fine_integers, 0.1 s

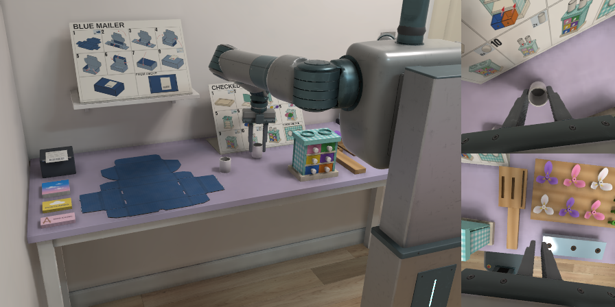R 570 -323 216, 0 1 -100, 0 -100 -1, 14. L 717 118 43, 0 0 -100, -26 -96 0, 42. Base. Camera -884 783 762, 87 -30 -39, -32 -95 1
56990,-32295,21607,-31352,29,35,1414,71732,11770,4273,-31124,4165,14,4225,0,0,0

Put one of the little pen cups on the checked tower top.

56963,-32290,21625,-31351,29,30,1414,70901,11438,7864,-31138,4167,17,3624,-3,0,0
